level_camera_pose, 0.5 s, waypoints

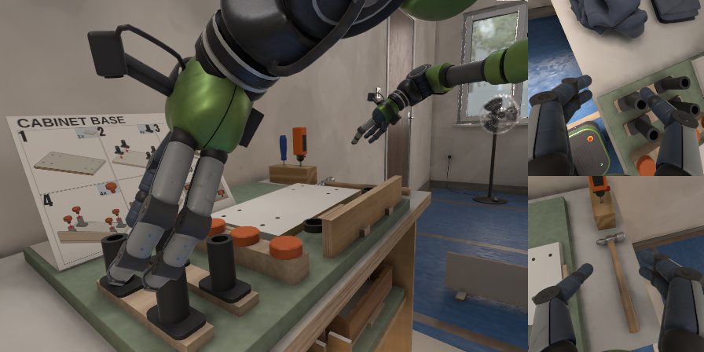R 324 77 978, -42 72 55, 77 -4 64, 65, tips 0 -42 146, 12 40 147, -12 40 147. L -104 84 223, -54 84 -7, -39 -17 91, 67, tips 0 43 146, 12 -41 147, -12 -41 147. Base. Camera 1077, -1 18 98, 100 6 0
R581519494458572555577496564065t500500500i500500500m500500500 L474521306446584493461483591067t500500500i500500500m500500500 B500500500

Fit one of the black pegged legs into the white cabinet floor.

R582518495460571558578494562046t500510500i500490500m500490500 L479524323483598495433492574030t500477496i500519498m500519498
